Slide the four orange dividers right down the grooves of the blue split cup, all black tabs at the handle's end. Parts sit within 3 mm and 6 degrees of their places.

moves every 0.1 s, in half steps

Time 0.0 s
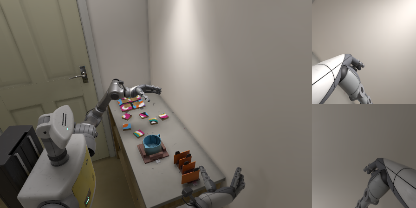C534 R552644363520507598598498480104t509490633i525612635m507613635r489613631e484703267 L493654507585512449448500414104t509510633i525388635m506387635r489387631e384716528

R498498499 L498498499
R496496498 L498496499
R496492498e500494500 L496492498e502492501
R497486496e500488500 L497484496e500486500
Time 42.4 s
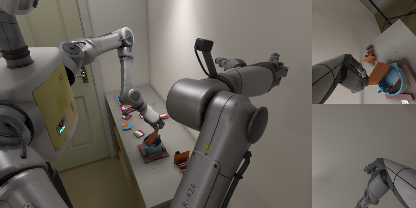C534 R552544363520508598598498480104t509490633i525612635m507613635r489613631e484603266 L495685467521591536424492564000t518455633i524440633m504443631r488433631e450578529

L500504500e494510504
L498506499e497510501
L498504499e500508500
Le503502499
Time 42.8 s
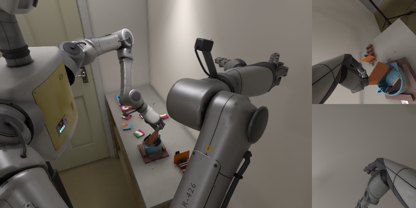C534 R552545363520508598598498480104t509490633i525612635m507613635r489613631e484603266 L495686467521591536424492564000t518455633i524440633m504443631r488433631e449580529

L498500499
hold
hold
L496506496503502499500
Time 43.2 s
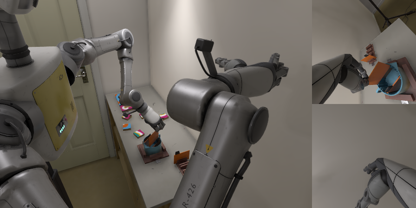C534 R552544363520508598598498480104t509490633i525612635m507613635r489613631e484603266 L495686467521591536424492564000t518455633i524440633m504443631r488433631e449580529

L494516495505502498500
L496528496
L497536496
L496540498
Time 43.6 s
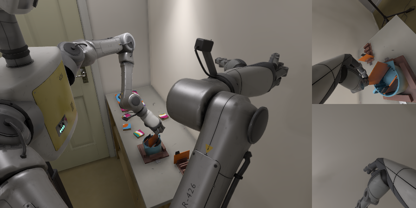C534 R552544363520508598598498480104t509490633i525612635m507613635r489613631e484603266 L495692467522590538424491565000t518455633i523440633m504443631r488433631e451585528

L496536498
L496522498
L497508496501500498500
hold
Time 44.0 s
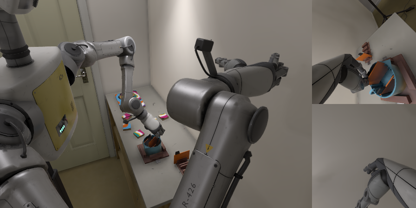C534 R552544363520508598598498480104t509490633i525612635m507613635r489613631e484603266 L495696467522590539424491565000t518455633i523441633m504443631r488433631e452589527

L496500498
Lt504481492i499510496m501508496
Lt501493498i500504499m500503499
Lt500501500i500499500m500499500
Lr500499500
Li500499500r500498500
L498500499t500500499i500499500m500499500r500498500
Lt500502500i500497500m499497500r500497500
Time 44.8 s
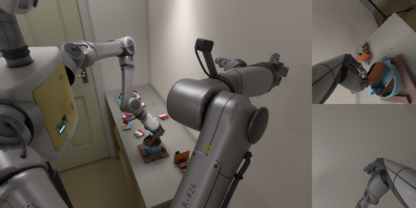C534 R552544363520508598598498480104t509490633i525612635m507613635r489613631e484603266 L495696466522590539424491565002t517457633i524438633m504441632r488431631e452589527

Lt498510500i500491501m500490501r500494500
Lt497516501i501486502m500489502r500491500
Li501487502m500488503r501494500
Lm502491503r501496500
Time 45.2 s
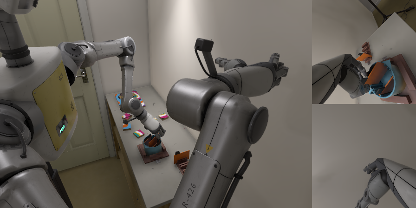C534 R552544363520508598598498480104t509490633i525612635m507613635r489613631e484603266 L495696466522590539424491565026t515471634i524428634m504430633r488423631e452589527

Li501492501r501500500
Lt500502500i501491501r500501500
Li501490501m501499500
Li501490502
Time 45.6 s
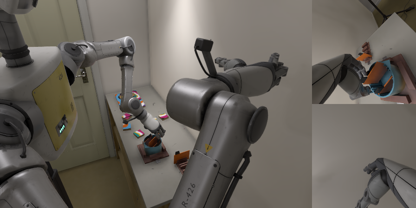C534 R552544363520508598598498480104t509490633i525612635m507613635r489613631e484603266 L495696467522590539424491565033t515474634i524426634m506425635r489423631e452589527

Li501489502
L501498498i502489502
L501496498i502489501
L500496496i502490501
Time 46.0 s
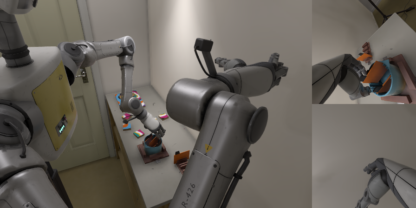C534 R552544363520508598598498480104t509490633i525612635m507613635r489613631e484603266 L495696467522590538424491565036t514475634i525421635m506424635r489423631e451589527

L493490487504496493500e513508493
L483482476509492482500
L467480472513490475500
L454482475512488472500i499506499
